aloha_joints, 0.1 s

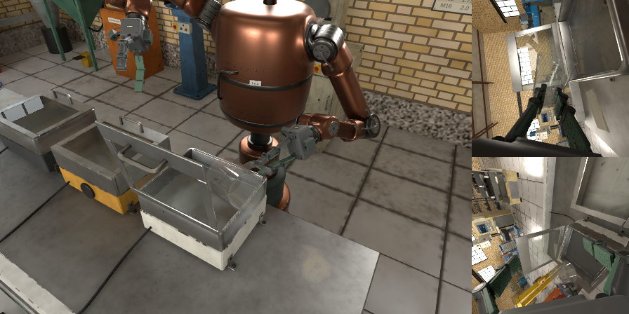R joints 132 82 -120 117 -85 31 -58, 577 -157 1319, 66 38 -64, -56 -32 -77, 138. L joints -14 32 -8 140 15 -33 83, 524 274 1144, 94 -33 -10, 4 40 -91, 21. Torso joints 520. Camera 1167 569 1730, -67 -41 -62, -52 85 0
[-0.237, 0.563, -0.140, 2.451, 0.259, -0.574, 1.447, 0.15, 2.302, 1.439, -2.099, 2.039, -1.485, 0.537, -1.010, 1.00, 0.520]

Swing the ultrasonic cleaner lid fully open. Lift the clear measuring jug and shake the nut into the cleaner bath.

[-0.240, 0.561, -0.139, 2.453, 0.258, -0.570, 1.445, 0.00, 2.302, 1.440, -2.100, 2.040, -1.485, 0.537, -1.011, 1.00, 0.520]
